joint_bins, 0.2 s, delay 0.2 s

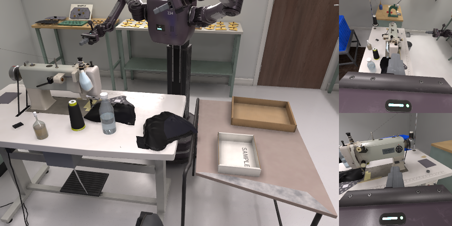R joints 70 138 -117 127 31 17 -104, 352 -512 1006, 99 1 -13, 1 -100 0, 0. L joints 120 46 -88 64 -68 60 -119, 596 164 1301, 17 -89 -43, -98 -18 0, 0. Torso joints 677. Base. Camera 1656 678 1528, -77 -33 -54, -39 92 0

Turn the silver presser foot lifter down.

128 128 128 128 128 128 128 0 128 129 129 129 128 128 128 0 128 141 90 131
